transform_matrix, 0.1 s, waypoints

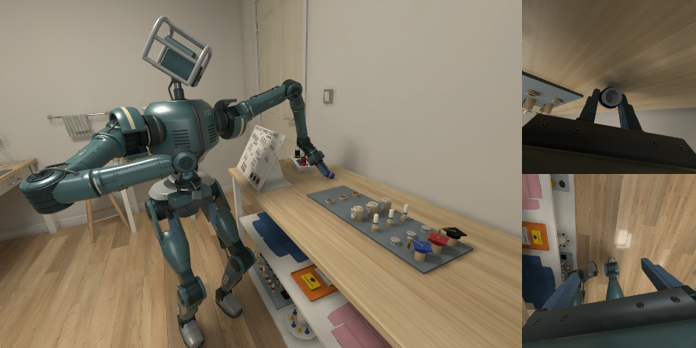R 379 -173 108, 0 0 -100, 0 -100 0, 110. L 303 637 37, 64 14 -75, -22 98 0, 33. Base. Camera 953 -422 484, -70 63 -34, 68 73 -5
right matrix: 1.000 -0.001 0.000 0.379 -0.001 -1.000 0.000 -0.173 0.000 0.000 -1.000 0.108; gripper: 0.110
left matrix: -0.734 -0.219 0.643 0.303 -0.167 0.976 0.141 0.637 -0.658 -0.004 -0.753 0.037; gripper: 0.033
base: 0.000 0.000 0.000

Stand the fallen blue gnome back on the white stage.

left matrix: -0.814 -0.220 0.538 0.306 -0.189 0.976 0.113 0.638 -0.550 -0.010 -0.835 0.042; gripper: 0.028
